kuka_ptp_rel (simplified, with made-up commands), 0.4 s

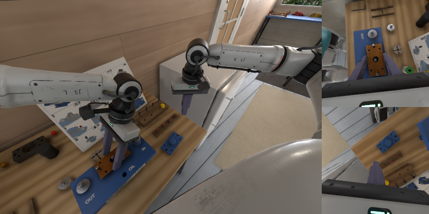R joints 94 61 -92 113 -88 90 -106, 418 -278 918, 0 0 -100, 38 92 0, 0. L joints 105 0 -111 91 -67 96 16, 350 54 906, -17 43 -88, 93 36 0, 57. Torso joints 339. Base. Camera 143 -34 1310, 63 -29 -72, -42 -91 0

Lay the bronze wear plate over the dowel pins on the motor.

R: GRIP(0.3)
L: PTP_REL {A1 -0.95, A2 -0.28, A3 -0.68, A4 -0.15, A5 -0.77, A6 -0.79, A7 0.16}
L: GRIP(47.3)
